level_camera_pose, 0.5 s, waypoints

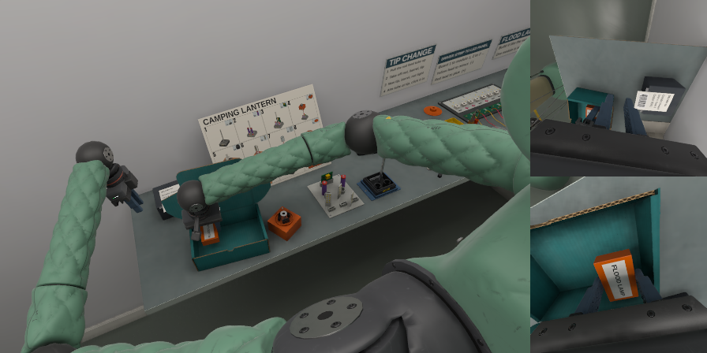R -274 856 637, -4 98 17, -97 0 -23, 54. L -464 724 648, 17 98 4, -22 0 97, 20. Base. Camera 1805, -7 70 71, 99 10 0
R432714409496598517403500477054 L384681412517598504478500597020 B500500500

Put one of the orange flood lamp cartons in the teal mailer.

R432724410496598517403500477052
